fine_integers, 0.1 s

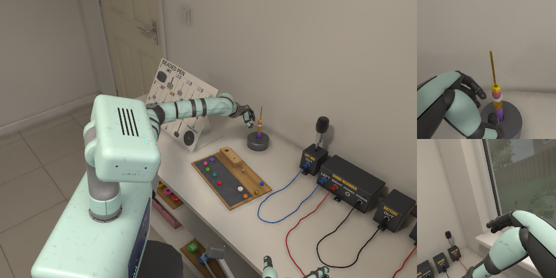R 433 -111 438, 36 82 -44, 93 -30 21, 81, tips 13 -10 103, 18 89 104, 3 90 105. L 385 751 132, 56 -10 -82, -18 -98 0, 17, tips 14 -19 90, 14 -60 91, 5 -37 62. Base. Camera 318 -456 981, -8 78 -62, 99 10 0
43292,-11096,43817,-17888,-14981,-12997,8060,1260,-1033,10330,1784,8897,10429,339,8961,10529,38510,75078,13177,29358,-2613,9245,1728,1428,-1857,9018,1401,-6030,9150,530,-3660,6231,0,0,0

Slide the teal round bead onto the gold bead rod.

43326,-11101,43802,-17898,-14975,-12988,8060,1258,-1031,10331,1785,8896,10429,337,8961,10529,37224,71591,12275,28686,-4711,9022,1719,1434,-1850,9018,1398,-6036,9145,532,-3663,6161,-3,6,-3
